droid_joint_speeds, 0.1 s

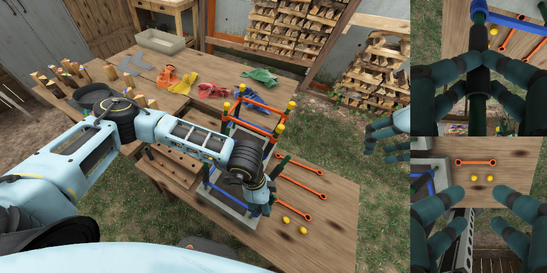R joints 96 78 -81 108 -84 104 -39, 423 -371 465, 0 0 -100, -34 -94 0, 25, tips 19 -21 131, 19 21 131, -19 21 131, -19 -20 131. L joints 76 12 -96 113 -109 62 96, 291 -130 300, -5 -43 -90, 99 -11 -1, 0, tips 19 9 127, 19 -4 126, -19 -17 130, -19 17 130. Torso joints 816. Base. Camera 127 13 798, 59 13 -80, 20 -98 0

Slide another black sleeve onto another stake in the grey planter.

[0.00, 0.00, 0.00, 0.00, 0.00, 0.00, 0.00, 0.78, 0.000, 0.000, 0.000, 0.000, 0.000, 0.000, 0.000, 0.000, 0.000, 0.000, 0.000, 0.000, -0.12, -0.01, -0.11, -0.09, -0.13, -0.10, -0.04, 0.87, 0.000, 0.018, 0.006, 0.000, -0.025, 0.010, 0.000, -0.030, 0.010, 0.000, 0.030, 0.010, 0.000, 0.000, 0.000, 0.00]
